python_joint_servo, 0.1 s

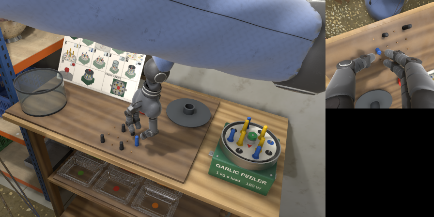R joints 77 44 -110 113 -60 -12 64, 574 -174 84, -9 17 -98, 0 99 17, 22, tips 0 -23 177, 15 22 178, -15 21 178. Torso joints 913. Camera 114 -702 752, 57 53 -63, 72 -69 7
arm.servo_j([1.337, 0.775, -1.914, 1.976, -1.042, -0.201, 1.119])
arm.gripper.move(0.022)
arm.move_thumb(0.000, -0.023, 0.177)
arm.move_index(0.015, 0.022, 0.178)
arm.move_middle(-0.015, 0.021, 0.178)
torso.move(0.913)

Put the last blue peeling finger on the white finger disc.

arm.servo_j([1.333, 0.774, -1.914, 1.971, -1.039, -0.203, 1.116])
arm.move_middle(-0.015, 0.022, 0.178)
